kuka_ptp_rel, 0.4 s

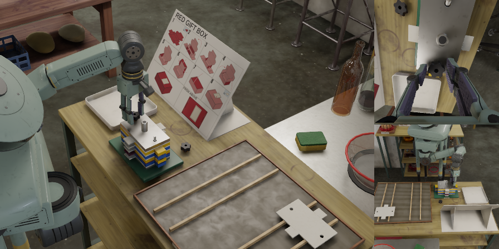R joints -105 110 67 100 65 108 59, 507 344 132, 0 0 -100, -89 -47 0, 41. Torso joints 558. Base. Camera 275 -860 1126, 24 72 -65, 95 -30 3

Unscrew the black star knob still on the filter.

PTP_REL {A1 -0.22, A2 0.55, A3 0.42, A4 -0.03, A5 -0.36, A6 -0.59, A7 19.75}
GRIP(24.9)
